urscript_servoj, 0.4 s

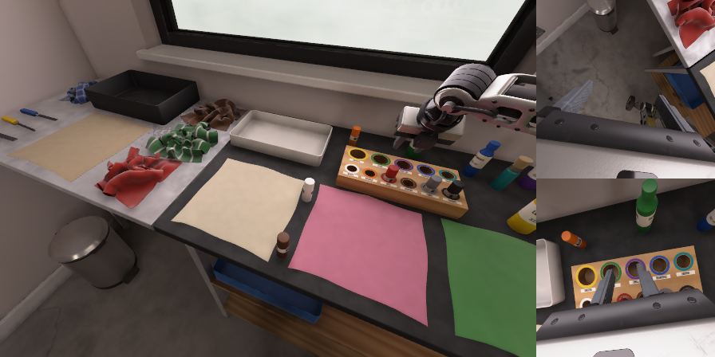R joints 90 71 -95 100 -117 70 64, 517 -421 106, 44 -23 -87, -47 -88 0, 39. L joints 103 107 -79 127 93 -98 -150, 294 441 208, 25 5 -97, 17 -99 0, 110. Torso joints 442. Base. Head -8 45. Camera 120 -11 437, 70 -10 -71, -14 -99 0
servoj([1.5660, 1.2363, -1.6579, 1.7517, -2.0506, 1.2214, 1.1091]) # right
rq_move(165) # right
servoj([1.7955, 1.8594, -1.3839, 2.2125, 1.6278, -1.7057, -2.6220]) # left
rq_move(0) # left
set_torso([0.442])
set_base([0.000, 0.000, 0.0000])
set_head([-0.1384, 0.7856])

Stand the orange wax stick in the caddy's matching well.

servoj([1.5374, 0.9801, -1.6263, 1.4331, -2.0141, 1.1789, 1.0086]) # right
set_base([0.000, 0.000, -0.0004])
